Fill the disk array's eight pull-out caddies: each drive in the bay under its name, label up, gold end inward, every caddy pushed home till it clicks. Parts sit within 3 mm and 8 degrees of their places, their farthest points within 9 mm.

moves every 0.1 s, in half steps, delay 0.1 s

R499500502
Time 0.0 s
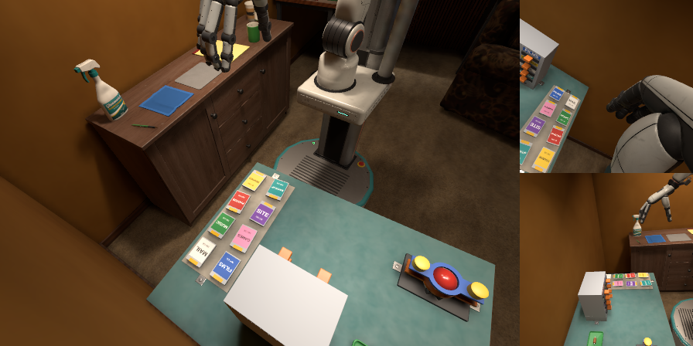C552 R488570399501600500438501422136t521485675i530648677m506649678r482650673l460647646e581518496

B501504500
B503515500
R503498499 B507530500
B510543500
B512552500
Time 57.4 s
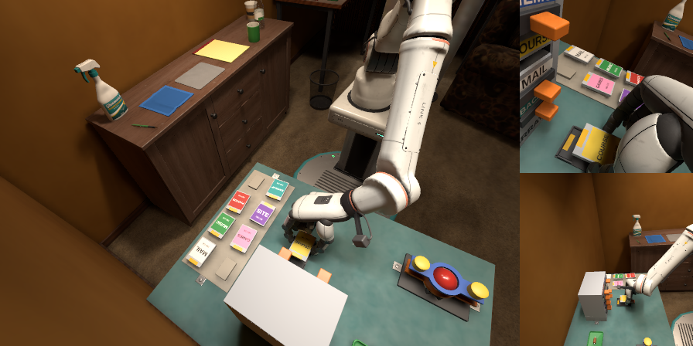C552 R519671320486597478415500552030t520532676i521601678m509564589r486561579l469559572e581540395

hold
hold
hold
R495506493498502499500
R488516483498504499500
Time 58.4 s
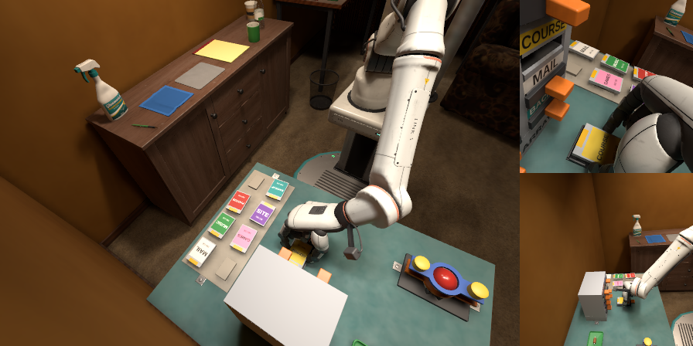C552 R516678316486596477416501554030t520532676i521601678m509564589r486561579l469559572e578546389

R501500503t500499500i500501500
Rt500499500i500501500
Rt500498500i500502500
Rt500498500i500502500
Rt500496500i500504500
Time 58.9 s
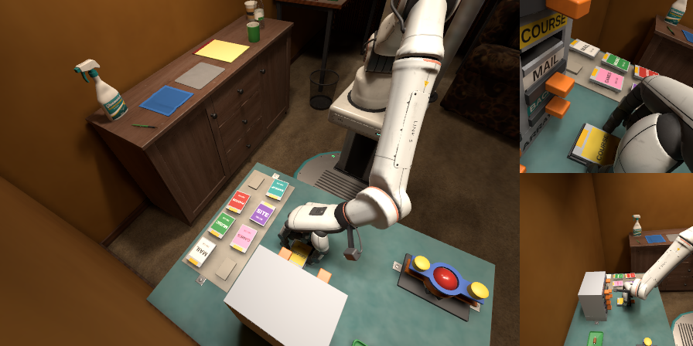C552 R516678316486596477416501554033t521529676i521603678m509564589r486561579l469559572e578546389

Rm500499503r500499502l500499502
Rm500499508r500498506l501498505
Rm500498509r500499505l500499504
R499496502m500499510r500496505l502496505
R499484502m500499507r500497505l501497505
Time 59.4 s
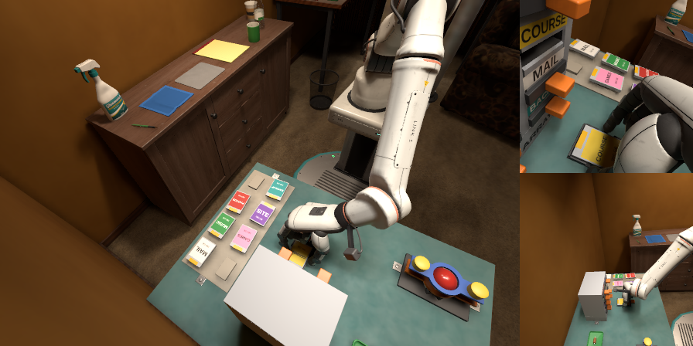C552 R516678316486596477416501554038t521526676i521607678m509562596r486559584l469558576e578546389

R500470504t500503500i500497500m500500507r500498509l501498508
R508466515495500502500t500509500i500492500
R515472528491500505500t501502500i501498500
R525486544487500509500t501507499i501493499m500500499r500501499l501501499
R532498553482500514500t501502500i500496500m500500501r500501500l501500500
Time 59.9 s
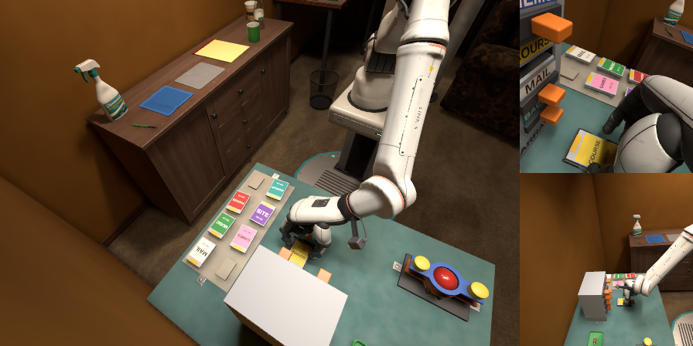C552 R518672318485595474416501554029t521531676i521602678m509561605r486557594l470555585e580541394

R536506558480500514500t500503500
R533506552482500514500t500502501i499497501r500500501l500500501
R523502540487500509500t500503500m500501500
R514502527491500505500t500501500i500497499
R505500512t500510498i501489497m500501497r500500497l500501498
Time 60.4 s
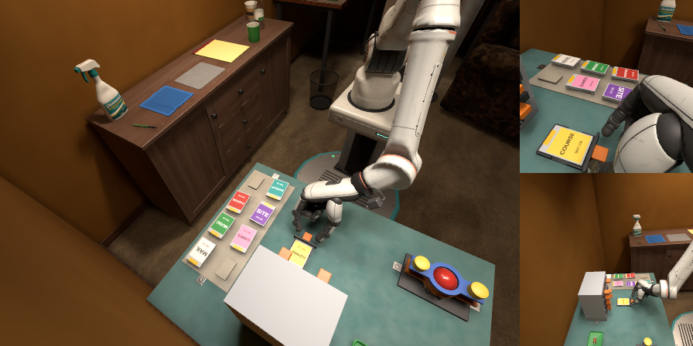C552 R526672331474587458415500553023t522535676i521597679m509562605r486557594l470555585e586533402

R502500505t500501500i500499500m499500500r500499500l501500500
Rr500500501l500500501
Rm500500502
R497500501
R495510497
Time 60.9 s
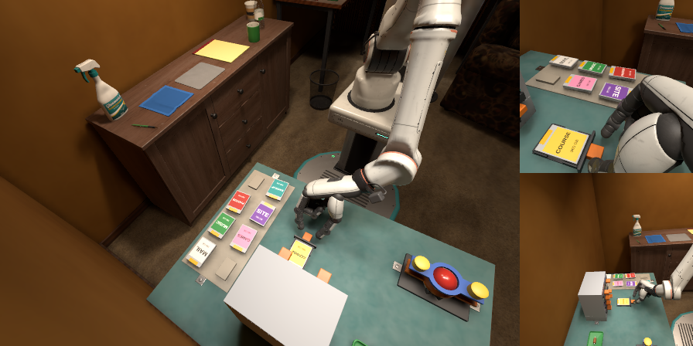C552 R526672332473587457416500554021t522537676i522596678m509562605r486557594l470556585e586533402

R494520495502500501500
R492526494
R494524495
R496514498
hold
